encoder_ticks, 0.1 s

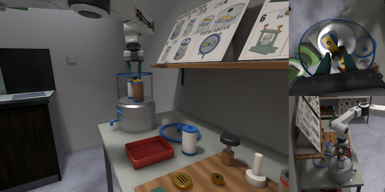R joints 43 84 -90 82 -96 89 -23, 864 4 264, 0 0 -100, 88 -47 0, 37. Torso joints 519. Camera 522 -630 321, 52 83 -22, 84 -53 -3
2538,2998,1023,2979,955,3060,1785,37,519

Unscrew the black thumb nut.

2535,2995,1027,2977,948,3066,2099,37,519
